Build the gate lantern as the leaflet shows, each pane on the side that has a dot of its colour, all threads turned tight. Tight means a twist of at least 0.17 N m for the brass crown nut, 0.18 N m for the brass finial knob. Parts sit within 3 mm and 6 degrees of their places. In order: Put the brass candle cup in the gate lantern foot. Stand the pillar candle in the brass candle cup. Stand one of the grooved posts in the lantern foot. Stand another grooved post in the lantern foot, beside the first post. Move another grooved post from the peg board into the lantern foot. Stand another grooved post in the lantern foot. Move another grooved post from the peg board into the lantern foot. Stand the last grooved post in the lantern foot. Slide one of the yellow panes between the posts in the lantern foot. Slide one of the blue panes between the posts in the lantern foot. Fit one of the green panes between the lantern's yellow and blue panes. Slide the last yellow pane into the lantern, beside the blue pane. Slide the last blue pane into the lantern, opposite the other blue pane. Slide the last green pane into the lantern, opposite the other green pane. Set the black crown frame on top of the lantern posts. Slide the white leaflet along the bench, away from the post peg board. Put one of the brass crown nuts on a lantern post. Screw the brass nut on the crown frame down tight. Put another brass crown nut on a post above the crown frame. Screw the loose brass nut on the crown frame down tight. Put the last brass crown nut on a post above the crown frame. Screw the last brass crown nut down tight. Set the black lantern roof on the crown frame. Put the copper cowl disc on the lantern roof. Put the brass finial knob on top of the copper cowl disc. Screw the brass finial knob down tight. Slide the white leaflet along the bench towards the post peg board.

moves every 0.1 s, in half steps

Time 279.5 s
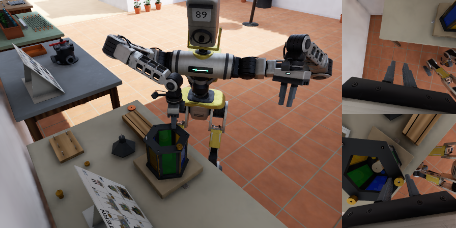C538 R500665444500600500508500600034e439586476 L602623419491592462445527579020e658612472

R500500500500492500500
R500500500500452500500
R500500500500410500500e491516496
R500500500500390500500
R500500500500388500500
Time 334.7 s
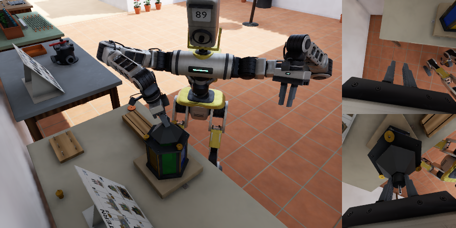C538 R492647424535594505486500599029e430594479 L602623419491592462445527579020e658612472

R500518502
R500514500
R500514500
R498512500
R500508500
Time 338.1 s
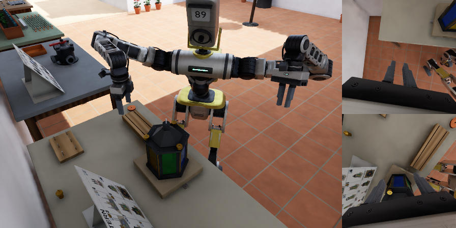C538 R448641444500600500519500598076e417592509 L600623419490592462447527580020e657612470

B486501458
R498500502 L498500500 B483501448
L498500500 B480501439
B478501431
L498498500 B477502426
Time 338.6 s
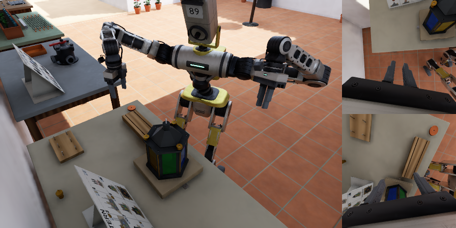C538 R435641477500600500542500591076e419593543 L577623418482592466467527590020e646612456

B476502424
B475502423
L500500500 B476501425
B477501428
R500500500 B479501434
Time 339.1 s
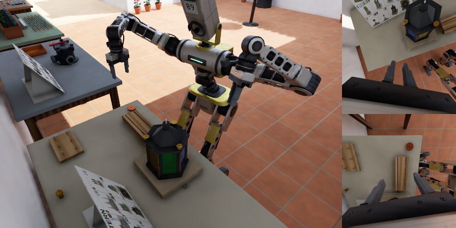C538 R430641520500600500565500576076e434593588 L550623423473592472494527596020e627612441

B481501441
L502500500 B484501450
R500500498 B487501461
B491501473
R499500496 B496500486
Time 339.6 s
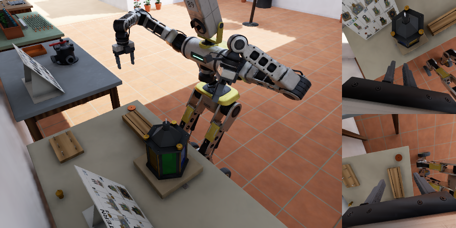C538 R434640543500600500576500565076e449593613 L538623429469592476508527596020e615612434

L502500498
hold
L502500500
hold
hold
hold
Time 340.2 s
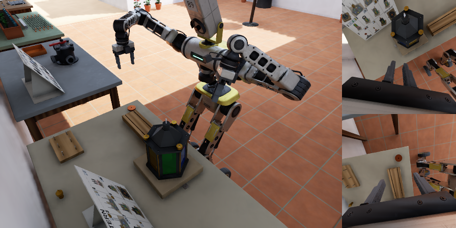C538 R433641543500600500576500565076e449592613 L538623429469592476508527596020e614612434

R500524500
R498552502
R497582505
R497602505
R497618505e482550503
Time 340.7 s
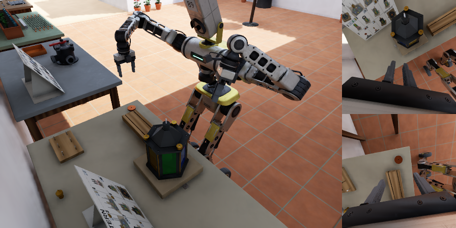C538 R433657544500600500576500565076e447599614 L538623429469592476508527596020e614612434

R495626505
R495630505e481558497
R497628505e482558493
R497618505
R497606505e488550488
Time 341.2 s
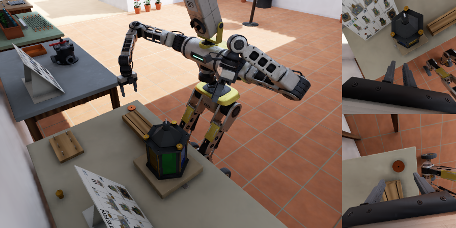C538 R432691545500600500576500565076e442613613 L538623429469592476508527596020e614612434

R496582503e490542490
R496560503
R498530502
R500510502
hold
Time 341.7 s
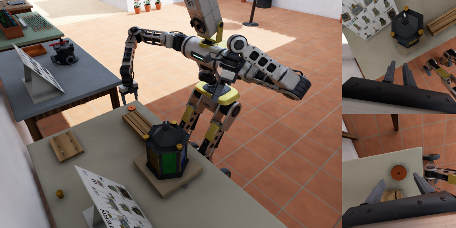C538 R431705546500600500576500565076e441620611 L538623429469592476508527596020e614612434

hold
R500516498
R500532498500502500500
R500544498
R500546498
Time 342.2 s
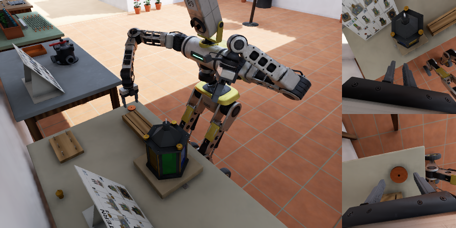C538 R431710545500600500576500564076e440622609 L538623429469592476508527596020e614612434

R500540500
R502530498
R500516498
R500504500
hold
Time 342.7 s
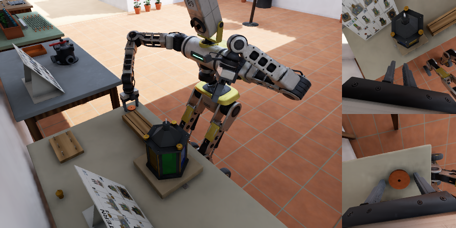C538 R431717545500600500576500564076e439625606 L538623429469592476508527596020e614612434

hold
R500500500500500500460
R500500500500500500460
R500500500500500500460
R500500500500500500490
R500500500500500500490
R500500500500500500490
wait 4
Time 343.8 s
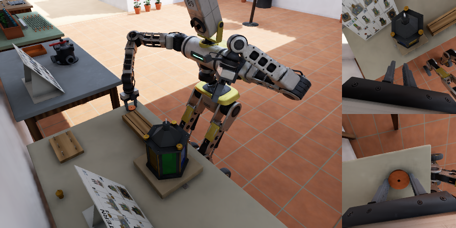C538 R431717545500600500576500564053e439625606 L538623429469592476508527596020e614612434

R502474498
R503448493500496500500
R509422482500490500500
R518408468500482500500
R525394457500474500500
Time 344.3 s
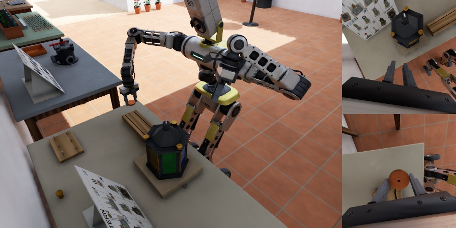C538 R433702541500600500572501570053e440619608 L538623429469592476508527596020e614612434

R529390448502470500500
R531388445502468500500e499448460
R531386445500468500500
R531386445500470500500
R533386445500470498500
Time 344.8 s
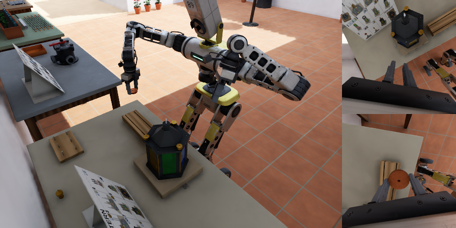C538 R441674529499600500551500586053e440606599 L538623429469592476508527596020e614612434

R531388445500468498500
R531388445500468500500
R531388445500468500500
R531388445500470500500e522446441
R529396450500472500500e526450442
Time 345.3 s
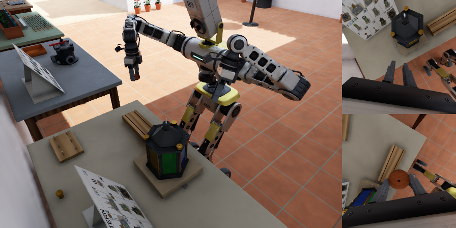C538 R449643514500600500523500597053e444593584 L538623429469592476508527596020e614612434

R526408454500474500500e527458448
R520428464500480500500
R514448475500486500500
R506474489500492500500
R501492496
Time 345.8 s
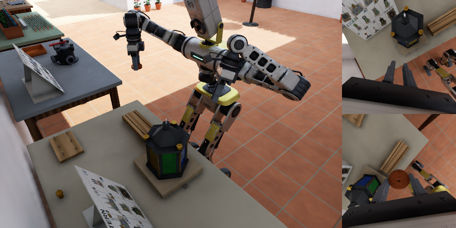C538 R455623504500600500504500600053e449586574 L538623429469592476508527596020e614612434

hold
hold
B500500501
B502500507
B506500517
B510500530
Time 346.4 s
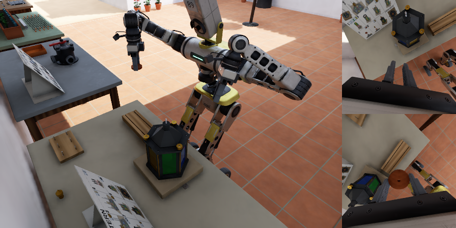C538 R455623502500600500503500600053e448586571 L539623429469592476507527596020e616612435

R502500498 B514501542
R502500498 L502500500 B517501552
B520501561
L502500500 B522501568
B524502573
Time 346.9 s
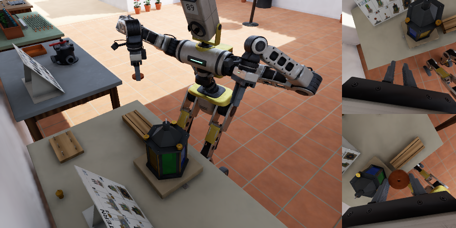C538 R460623475500600500482500598053e439586542 L558623421475592470487527595020e631612443

R502500498 B524502576
B525502577
B524501576
B523501572
B521501567
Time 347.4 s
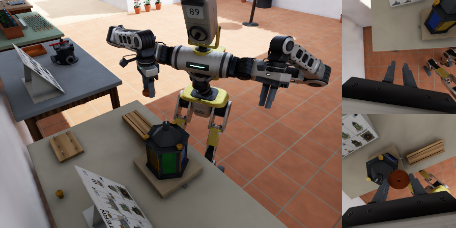C538 R476623442500600501455499589053e437586500 L585623418485592464460527588020e649613459

B519502559
B516501550
L500500500 B513501540
R498500502 B509500528
R498500502 B505500515
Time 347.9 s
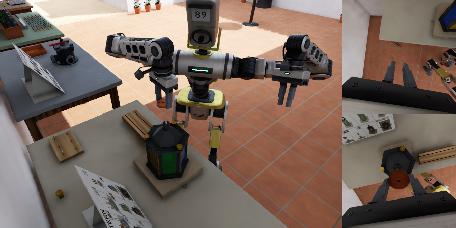C538 R490623424500600500440499580053e442586475 L602623419491592462446527579020e658612472

R496498503 L498500500
hold
hold
hold
hold
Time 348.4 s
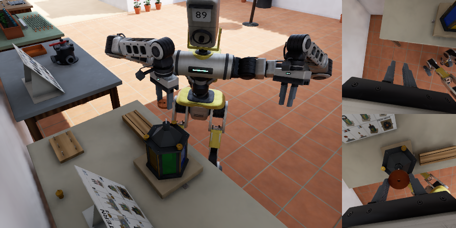C538 R491623424500600500439500580053e442586474 L602623419491592462445527579020e658612472

R502520500
R504540501
R502546502
R500540500
R502524500
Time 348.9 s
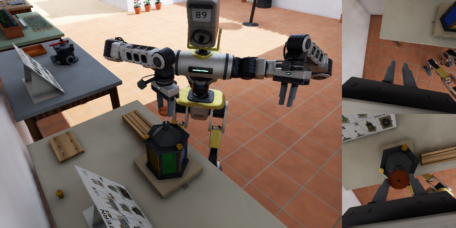C538 R491633424500600500439499580053e440589473 L602623420491592462445527579020e658612472

hold
R500500500
hold
R500502500
R500514500
R500526500
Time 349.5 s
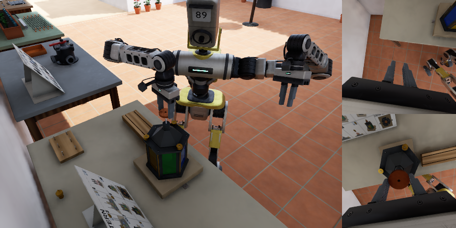C538 R491635424500600500439500579053e439590473 L602623420491592462445527579020e658612472

R500530500500500498500
R500526500
R500520500
R502514500
R502512500
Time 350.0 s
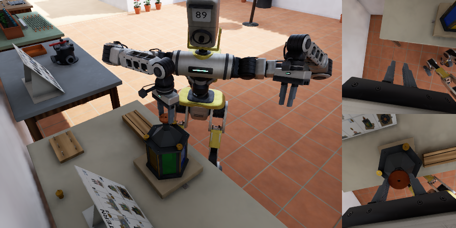C538 R492641424501600500439500580053e438593472 L602623419491592462445527579020e658612472

R500510500
R498506500
hold
R500500500
hold
R500502500
R500516500
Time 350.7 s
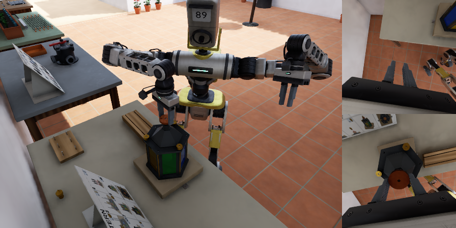C538 R491642424501600500439500579053e437593472 L602623419491592462445527579020e658612472

R500530500
R500524500
hold
hold
R500502500500500500517
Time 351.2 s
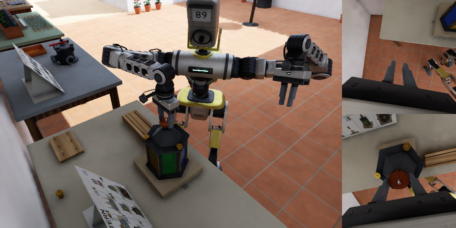C538 R491646424500600500439500579054e437595471 L602623420491592462445527579020e658612472

hold
hold
hold
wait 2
R500476500
R496456499
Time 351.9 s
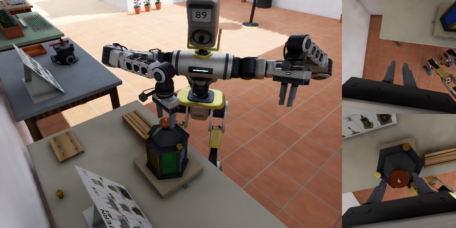C538 R491643424501600500439500580070e437594472 L602623419491592462445527579020e658612472

R470456491495498505500
R439474481492494512500
R409504470487492517500
R391534463483492519500
R385552462484492521500e457522532
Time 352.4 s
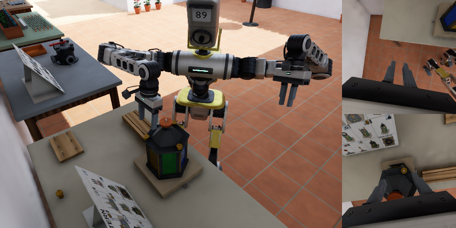C538 R470643417488599489435501576070e431595477 L602623419491592462445527579020e658612472

R385556462484492521500
R387556462481492520500
R388556464481492520500
R388556464481492520500
R389556462481492520500
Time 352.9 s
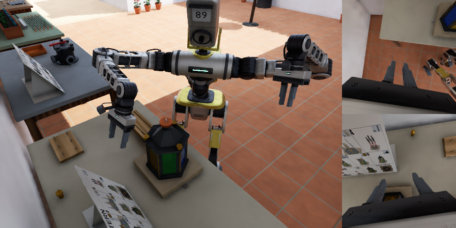C538 R440658407472592472429500571070e421603485 L602623420491592462445527579020e658612472

R389556462479490518500
R389556462479490518500e476532527
R389558462479492518500e483532517
R393558461479492518500e486534513
R395564463479492516500
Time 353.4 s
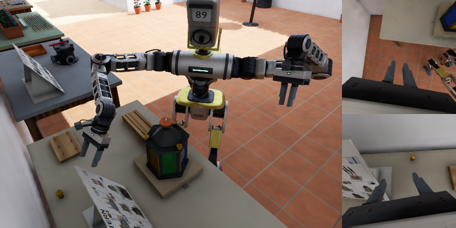C538 R410674397461579453424500564070e415613490 L602623419491592462445527579020e658612472

R396566464479492516500
R398566464481492516500
R400564464481492516500
R406560467480492514500
R417552471482494512500
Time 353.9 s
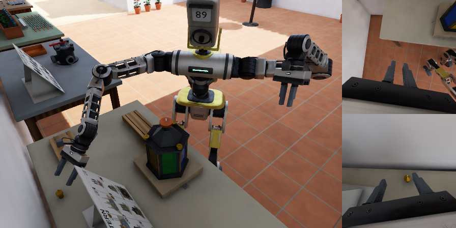C538 R386690389455566440419499559070e416625488 L602623419491592462445527579020e658612472

R437540477485496509500
R458528481489496506500
R477514488493498503500
R493504495
hold
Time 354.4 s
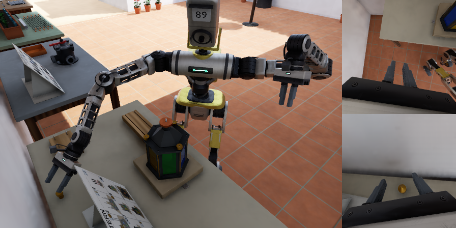C538 R375696385454558433418500557070e418633484 L602623419491592462445527579020e658612472

hold
R500520498500500500480e508504490
R500540498
R502552498
R502556502
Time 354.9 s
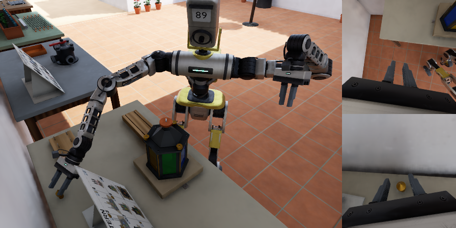C538 R375705385454558433418500557050e421636481 L602623419491592462445527579020e658612472

R502548502
R500536500
R500518500
hold
R500500500
hold
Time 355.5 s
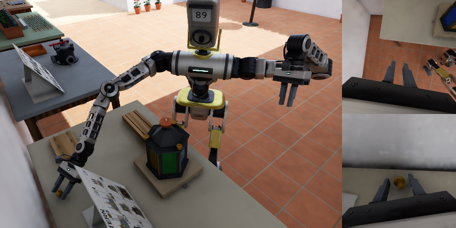C538 R376711385454558433418500557050e423643480 L602623420491592462445527579020e658612472

hold
R500500500500500500460
R500500500500500500460
R500500500500500500470
hold
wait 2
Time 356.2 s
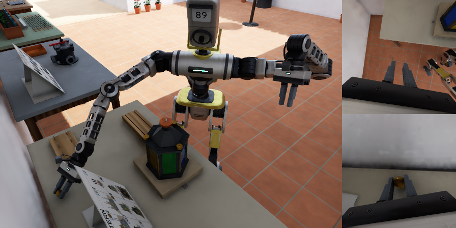C538 R376711385454558433418500557027e424643480 L602623419491592462445527579020e658612472

R502478502500498500500
R509454502500496500500
R530434509500490500500
R558430516500482500500e458440557
R582426523498474500500
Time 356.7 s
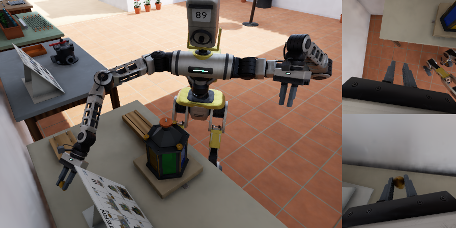C538 R382699387459558430414500551027e416633488 L602623419491592462445527579020e658612472

R597430529500470498500
R603430530500468498500
R605430529500466500500e480460557 Le500500500
R607430529500466500500e486464554
R607430531500468500500e490472545
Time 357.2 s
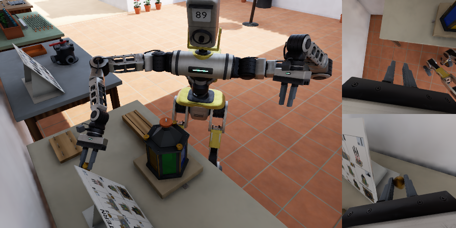C538 R412678396483558420402500521027e409622505 L602623419491592462445527579020e658612472

R605430531500468500500e493474540
R605430531500466500500e495476538
R606430533502466500500e496480533
R606430533502466500500e498478525
R607430531500466498500
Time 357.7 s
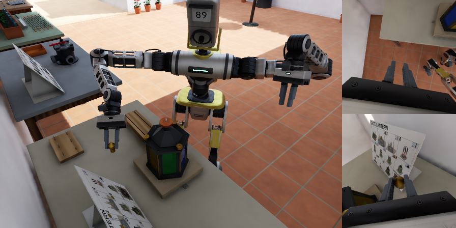C538 R440659405507558419400500491027e408616514 L602623419491592462445527579020e658612472

R606430533500468498500
R606430533500468500500
R606428533500466500500
R606430533500466500500
R604428536500468500500e509464484
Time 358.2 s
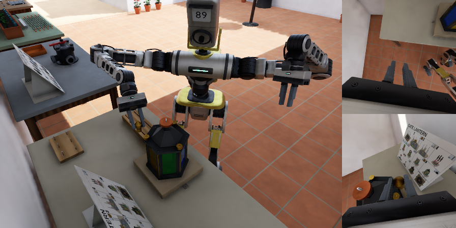C538 R469640414531558425408500462027e409611514 L602623419491592462445527579020e658612472

R602426536500468500500e513456481
R598424533500468500500e516454477
R589434530500472498500
R576450525500476498500
R546490516500486500500
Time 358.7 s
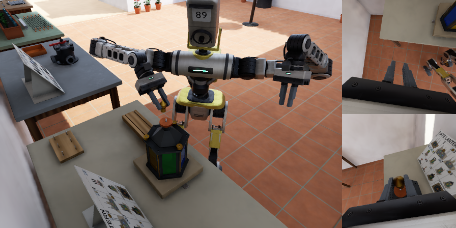C538 R492624422549558435420500440027e413600508 L602623419491592462445527579020e658612472

R520524507500494500500
R504526501
R500510500
hold
hold
R498520498
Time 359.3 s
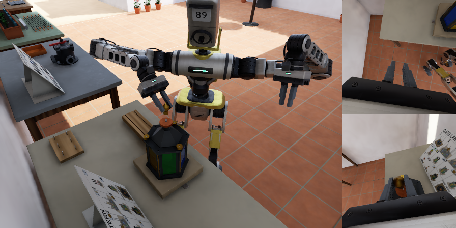C538 R493628423550558435421500439027e413601507 L602623419491592462445527579020e658612472

R499538496502500500500
R499536496
R500520498
R500512500
R500510500
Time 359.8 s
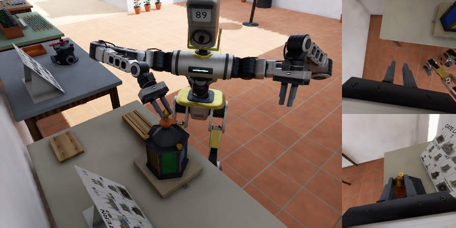C538 R493635422550558436421500439027e412603506 L602623420491592462445527579020e658612472

hold
hold
hold
R500504500
R500508500
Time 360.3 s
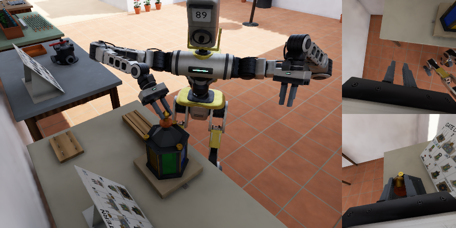C538 R493637422550558436421500439027e412604506 L602623420491592462445527579020e658612472

hold
hold
R500502500500500500515
hold
hold
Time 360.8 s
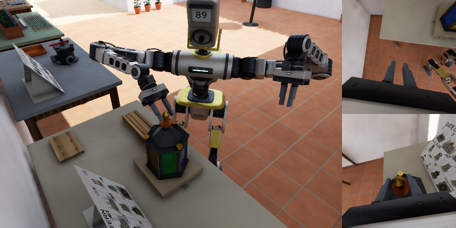C538 R493637422550558436421500439042e412604506 L602623419491592462445527579020e658612472

R500500500
R498500500505502503500
R496500501521502516500e518462478
R497500505538500530500
R497500507548500538500
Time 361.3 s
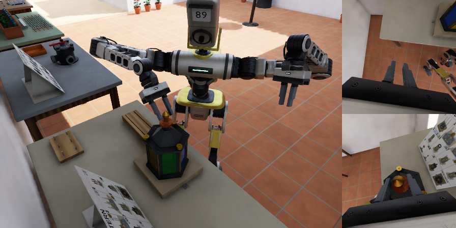C538 R492637422542572445420500440042e416597501 L602623420491592462445527579020e658612472

R497502507552500539500
R497504505552500539500
R499506504550500540500
R499508504550500538500
R497508505547500536500
